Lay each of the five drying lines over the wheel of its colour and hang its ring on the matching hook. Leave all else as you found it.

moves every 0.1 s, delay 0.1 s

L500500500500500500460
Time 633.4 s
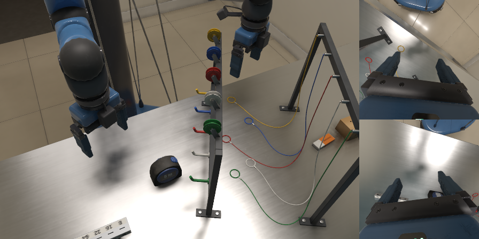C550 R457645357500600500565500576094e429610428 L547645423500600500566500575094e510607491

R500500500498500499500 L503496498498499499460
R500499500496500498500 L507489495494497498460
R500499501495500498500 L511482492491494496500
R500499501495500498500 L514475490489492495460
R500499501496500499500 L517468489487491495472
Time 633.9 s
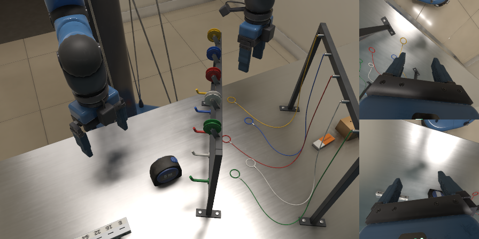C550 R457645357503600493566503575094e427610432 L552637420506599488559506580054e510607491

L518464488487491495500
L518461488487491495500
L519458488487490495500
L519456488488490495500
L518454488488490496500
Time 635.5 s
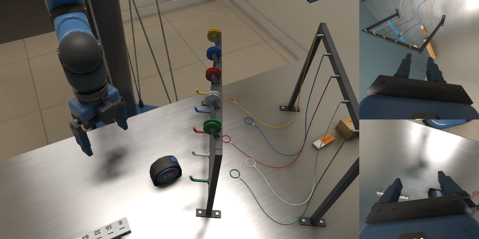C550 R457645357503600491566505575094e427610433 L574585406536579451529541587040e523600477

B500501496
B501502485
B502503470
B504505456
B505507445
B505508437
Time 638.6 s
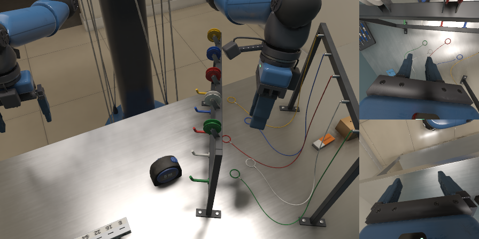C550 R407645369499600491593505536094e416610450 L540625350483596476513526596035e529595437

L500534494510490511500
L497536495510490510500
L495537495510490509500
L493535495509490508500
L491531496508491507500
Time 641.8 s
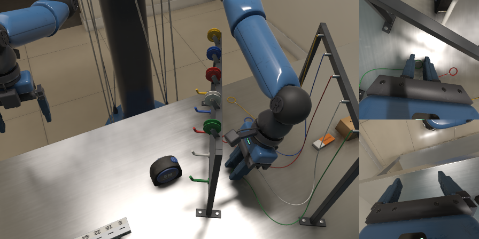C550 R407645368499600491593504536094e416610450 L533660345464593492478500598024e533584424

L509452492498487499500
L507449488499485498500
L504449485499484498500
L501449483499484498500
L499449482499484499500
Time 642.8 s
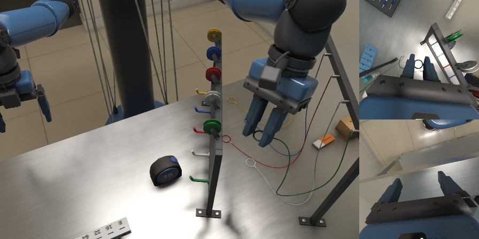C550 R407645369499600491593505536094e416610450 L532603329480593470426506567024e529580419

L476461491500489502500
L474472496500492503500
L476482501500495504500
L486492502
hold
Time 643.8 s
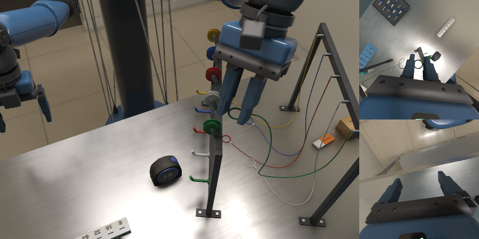C550 R407645369499600491593505536094e416610450 L520590327479592467418502557024e524576415

L472505502500500504500
L467509503
L469513503500500498500
L476515502500500492500
L484515501499500488500
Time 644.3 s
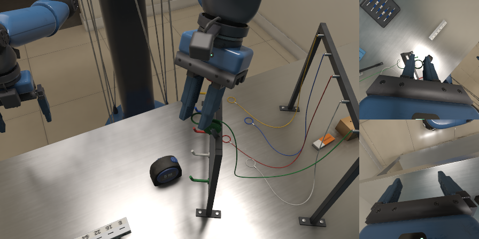C550 R407645369499600491593505536094e416610450 L504596328481593467418503557024e515580417

L489514501499500486500
L491515502499500486500
L492517501499500486500
L493522501499500485500
L493527501499499483500
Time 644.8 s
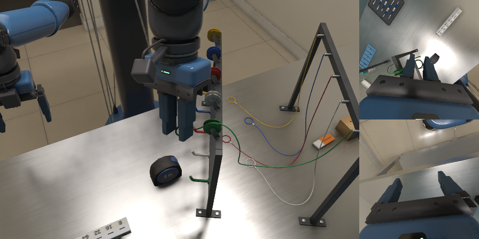C550 R407645369499600491593505536094e416610450 L499606328507594466422526557024e506583421

L494531500498499483500
L496534500498500483500
L500537500499500483500
L503539500499500484500
L505537500499500486500
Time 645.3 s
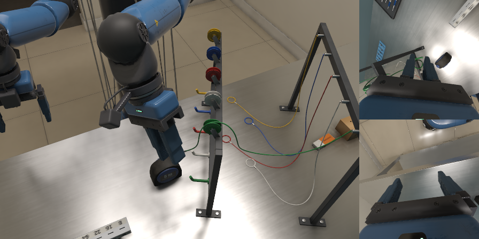C550 R407645369499600491593505536094e416610450 L498626328537586465434551555024e498585425

L507534500499500488500
L509530499499500492500
L510525499499500496500
L512519499
L512515500
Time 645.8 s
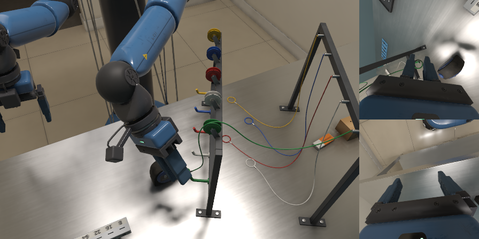C550 R407645369499600491593505536094e416610450 L503641328548580464442560555024e498585425

L511511500
L509509500
L506506500
L503503500
hold
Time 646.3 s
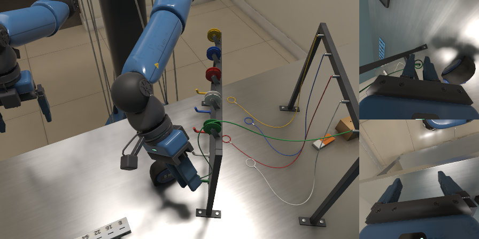C550 R407645369499600491593505536094e416610450 L507646327548580463442560555024e500586425

hold
hold
L500499500500500500516
hold
hold
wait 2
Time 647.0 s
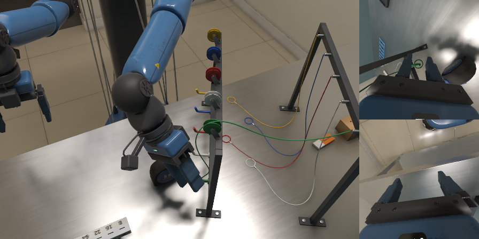C550 R407645369499600491593505536094e416610450 L507646328548580463442560555040e500586425

hold
L495497502500501500500
L484491505501502498500
L476482507503505497500
L474470506505509495500
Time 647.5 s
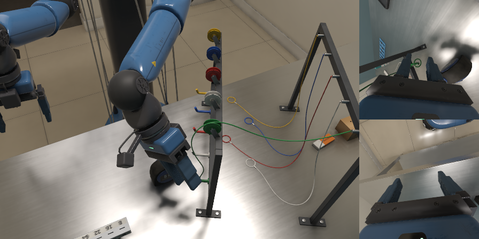C550 R407645369499600491593505536094e416610450 L502643329549579463444560557040e497586427

L478463504507511494500
L486459501507513493500
L494459499508515493496
L500460498508515493500
L505461498507515493500
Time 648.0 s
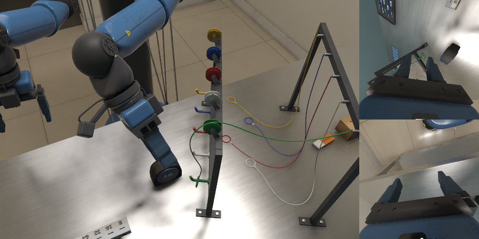C550 R407645369499600491593504536094e416610450 L494622330549578461468557576040e494585426

L509463500507515494500
L512465502507515494500
L515466502507515493500
L518469503507516493500
L521472504506516494500
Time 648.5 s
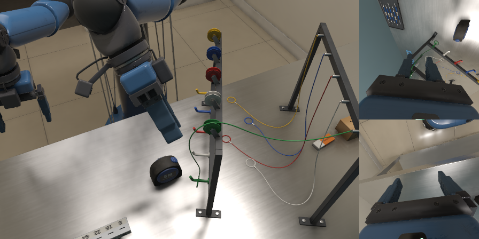C550 R407645369499600491593504536094e416610450 L499604330546578458496549587036e496585426

L523474505506516494500
L524478505506516494500
L525482506505516495500
L526486508505516495500
L526490509505516495500
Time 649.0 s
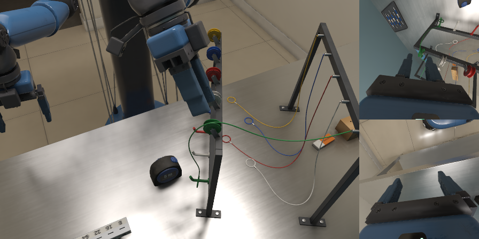C550 R407645369499600491593504536094e416610450 L513589333540578452532537587036e505588427

L525496509505516495500
L524501510505517495500
L523505511504517495500
L521508511504517496500
L520512511504517496500
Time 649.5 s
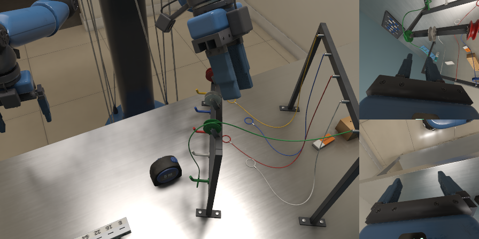C550 R407645369499600491593504536094e416610450 L527589339531579448562525574036e513593433

L519515510504517496500
L517518510504517496500
L515520509503517497500
L514523509503517497500
L513525509503517497500
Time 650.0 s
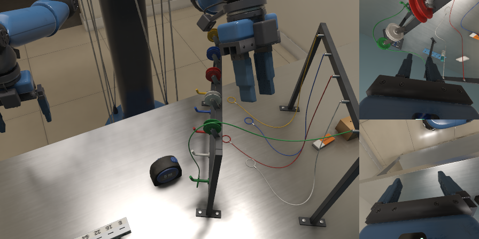C550 R407645369499600491593504536094e416610450 L536599345518582445585515551036e520599442

L511527508503517497500
L510530507503517497500
L508532506503518497500
L506533505502518497500
L505535504502517497500
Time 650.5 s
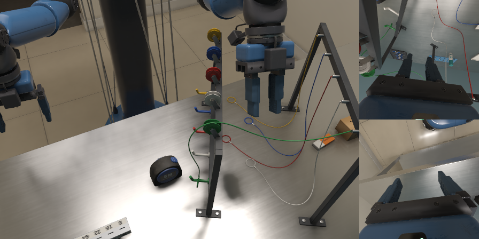C550 R407645369499600491593505536094e416610450 L542616349504584446598508520036e524603451

L504535504502517497500
L503536504502518497500
L502537503502518498500
L501538502503517498500
L501536502502516497500
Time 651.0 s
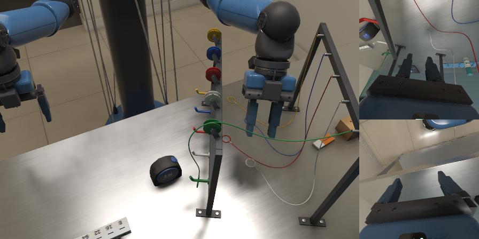C550 R407645369499600491593505536094e416610450 L544636350490586451599503486036e526604453

L500532501502515497500
L500527501502513498500
L500519501501509499500
L500511502500505499500
L499504501
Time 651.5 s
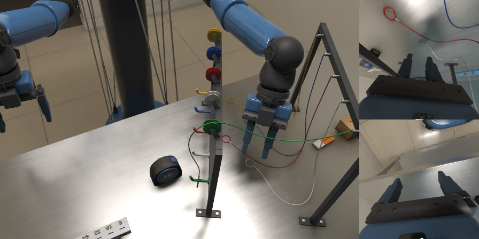C550 R407645369499600491593505536094e416610450 L544651351483588456593500463036e527603452

hold
hold
hold
hold
L501511499500499501500
L501522499500497501500
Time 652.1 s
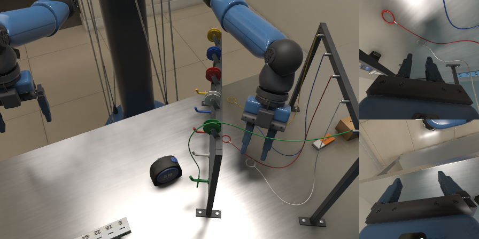C550 R407645369499600491593505536094e416610450 L544652351483588456593499462036e527603452

L500523500
L500519500
L500514500
L500509500
L500504500
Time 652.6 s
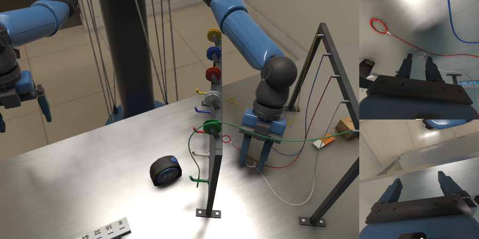C550 R407645369499600491593505536094e416610450 L544663350483588456593500464036e528603451

hold
hold
L500502500501500500481
hold
hold
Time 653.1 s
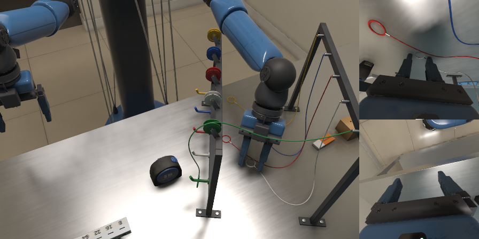C550 R407645369499600491593505536094e416610450 L544664350483588456594500465033e528603451

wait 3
L500502500500500500492
hold
hold
L500488500500496500500
L500474499499492500500
L500460497498489499500
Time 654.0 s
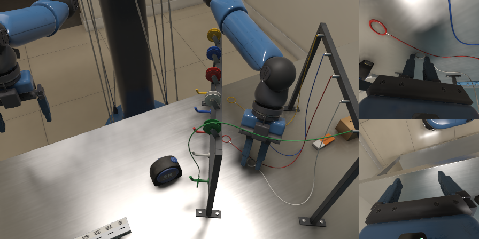C550 R407645369499600491593505536094e416610450 L544660350485588455595500469024e527603453

L500452496498487498500
L499448494498485499500
L498448493498484499500
L496449492498483499500
L495449491498483499500
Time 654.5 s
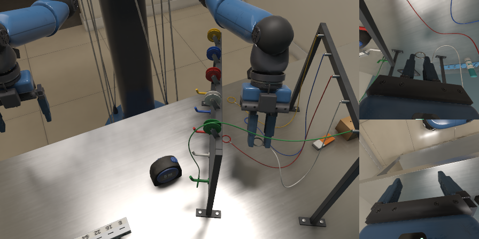C550 R407645369499600491593505536094e416610450 L543633348501586450600497496024e524603451

L494449492498484499500
L492450493498484499500
L488451493498484500500
L484452494498485501500
L479457496499487502500
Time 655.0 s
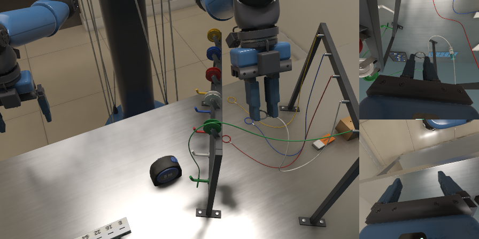C550 R407645369499600491593505536094e416610450 L538605343518584449596496528024e520598439

L474463498499488503500
L474474500500492503500
L477484502500495503500
L486492502
L496498501500500501500
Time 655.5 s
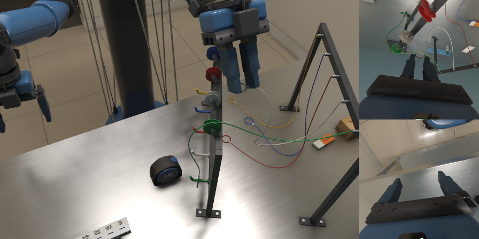C550 R407645369499600491593505536094e416610450 L525589343522585451590502543024e514593432

L500500500
hold
hold
L487502501500500503500
L473504502501500505500
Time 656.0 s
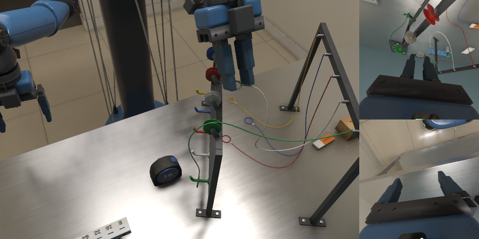C550 R407645369499600491593505536094e416610450 L525590343521585451590503543024e514593432

L466507503
L465511503501501500500
L472513502501501495500
L481514502501500490500
L488514501500500487500
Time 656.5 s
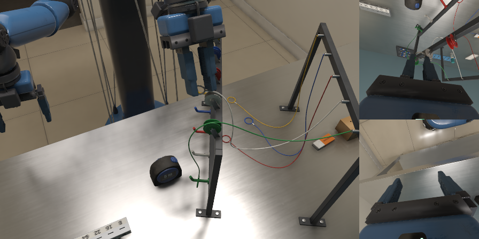C550 R407645369499600491593505536094e416610450 L508595344522585453590500543024e506594434

L492514501500500486500
L493515501499500486500
L492518501499500485500
L492523501500499484500
L492527500500499483500
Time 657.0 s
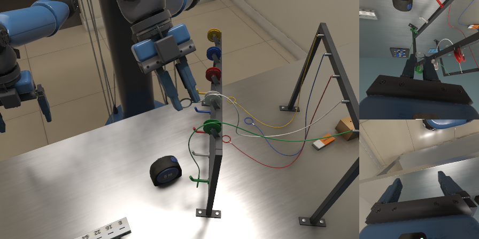C550 R407645369499600491593505536094e416610450 L503603344542577453588478543024e501596439

L494532500499500483500
L497535500499500483500
L500537500499500484500
L503537500499500485500
L505535500500500487500
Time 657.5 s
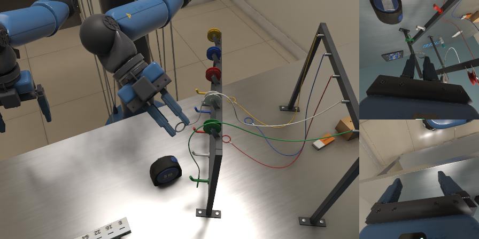C550 R407645369499600491593505536094e416610450 L501622344566559453575451544024e496598444

L507532500500500490500
L509526499500500495500
L511521499500500498500
L512517499
L512514500
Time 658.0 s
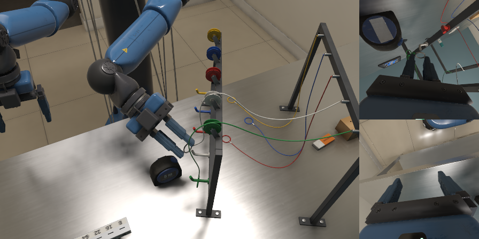C550 R407645369499600491593505536094e416610450 L506639344575547453566440545024e496597443

L510510500
L508507500
L504504500
hold
hold
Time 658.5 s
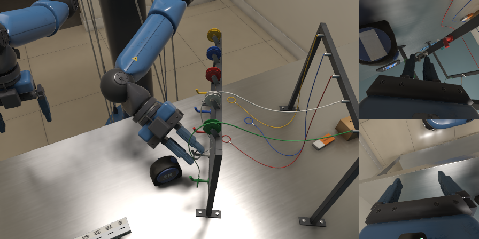C550 R407645369499600491593505536094e416610450 L510644344575547453566440545024e498598443

hold
hold
hold
L500499500
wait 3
L500500500500500500516
hold
hold
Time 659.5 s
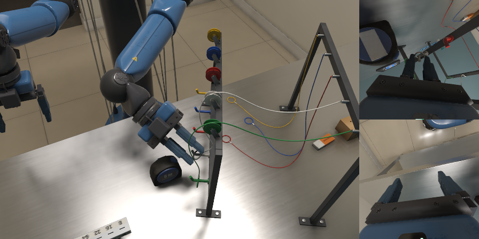C550 R407645369499600491593505536094e416610450 L510643344575547453566440545024e498597443

hold
hold
hold
L494498502499499501500
L483495506499498502500
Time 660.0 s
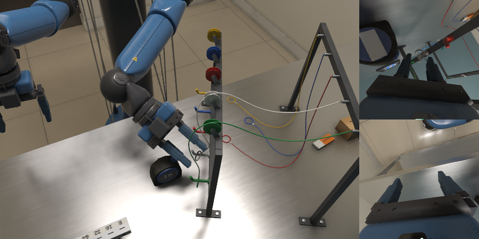C550 R407645369499600491593505536094e416610450 L510643344575547453566440545040e497597443

L475488510498497503500
L473478513496495505500
L478468515495494508500
L486459516493494511500
L494454517492494513496
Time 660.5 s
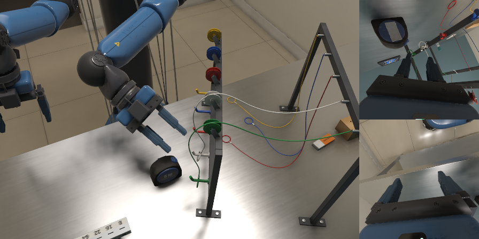C550 R407645369499600491593504536094e416610450 L498634349573551455568449553040e494598445

L501452517491494513500
L506453515491494513500
L510455514491494514500
L514458513491494514500
L517462511491493514500
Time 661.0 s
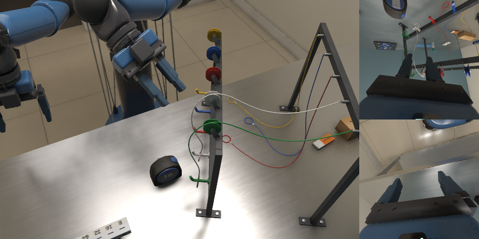C550 R407645369499600491593504536094e416610450 L499606359562562452571481568036e498601451

L520467509492493515500
L524472507492494515500
L527479505493494515500
L529487503494493515500
L529493501494493515500
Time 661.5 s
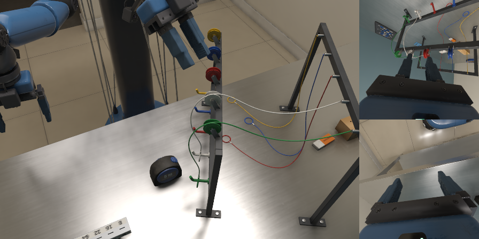C550 R407645369499600491593504536094e416610450 L512590363548571449564512576036e504602449

L529500500495493516500
L528507499497493516500
L526513499499493516500
L523517500500493516500
L521520502501493516500
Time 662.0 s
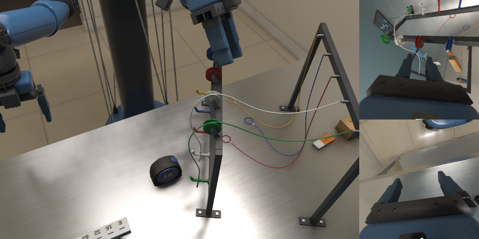C550 R407645369499600491593504536094e416610450 L527594363531581450545534583036e514603449

L519522503502493516500
L517524503504493516500
L515526504505494516500
L513527504506494516500
L511527505506494516500
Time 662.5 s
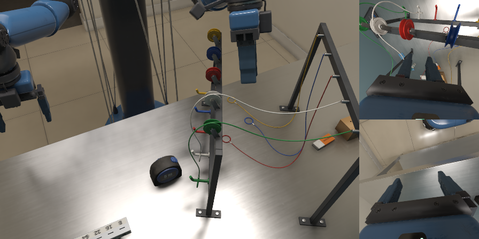C550 R407645369499600491593504536094e416610450 L537607364510590458522539589036e522603452

L509527505507494515500
L507529506508494515500
L505530506508494515500
L503531506509494514500
L500532507510494514500
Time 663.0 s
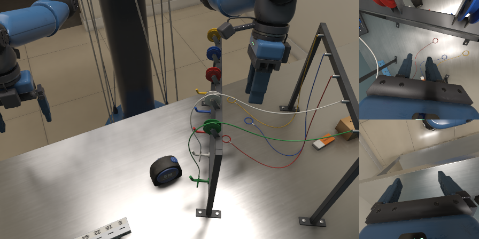C550 R407645369499600491593505536094e416610450 L541624367487595472500529596036e527603452

L496534507510494513500
L492538507510494513500
L489539507510494512500
L486537507509495509500
L485531505507496507500
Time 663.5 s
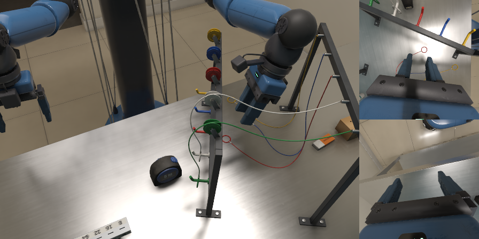C550 R407645369499600491593505536094e416610450 L538643371467593486485509598036e529603452

L488522504505497505500
L493513502
L497505501501500501500
hold
hold
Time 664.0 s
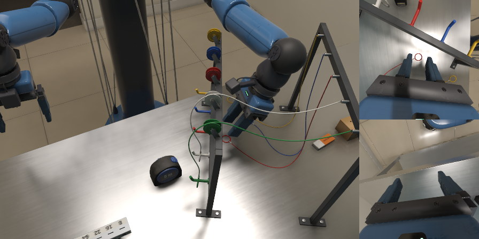C550 R407645369499600491593505536094e416610450 L532653373459591493481499598036e528603452

hold
L497510500499500499500
L494520499
L493521499
L493517498
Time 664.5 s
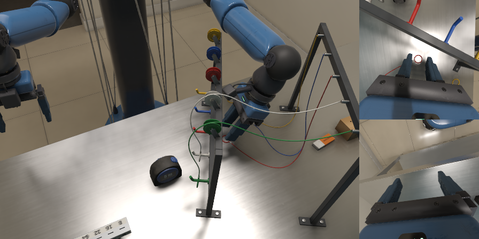C550 R407645369499600491593505536094e416610450 L530660372460591492481500598036e527603452

L494513499
L496508500
L498504500
hold
hold
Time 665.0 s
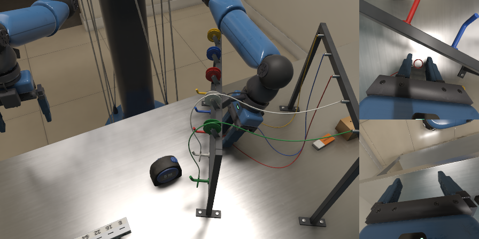C550 R407645369499600491593505536094e416610450 L529664372460591492481500598036e527603452

L499502500500500500481
hold
hold
hold
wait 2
L500502499500500500492
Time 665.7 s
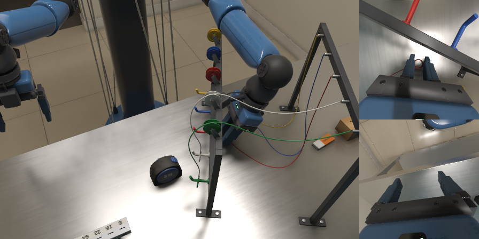C550 R407645369499600491593505536094e416610450 L528664372461592492481500598024e527603452

hold
hold
L505490500498497500500
L510476500497493501500
L514462498496490502500
L514453495495487501500
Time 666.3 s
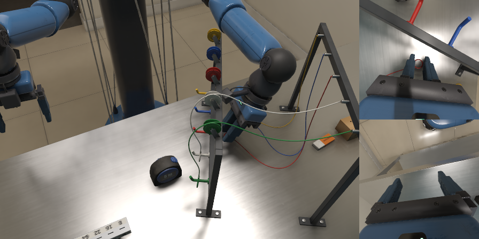C550 R407645368499600491593505536094e416610450 L531657371461591486474503596024e527604455

L512450493494486501500
L509449491493485501500
L506449488494485501500
L503448487494485502500
L501448487493484502500
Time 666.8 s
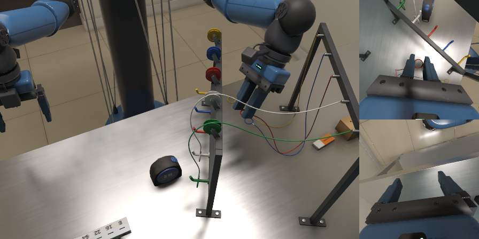C550 R407645369499600491593505536094e416610450 L537629367466587465448513584024e528604456

L498448488494484502500
L494449489494485502500
L490450489494486502500
L483454492495487503500
L477461495497489504500
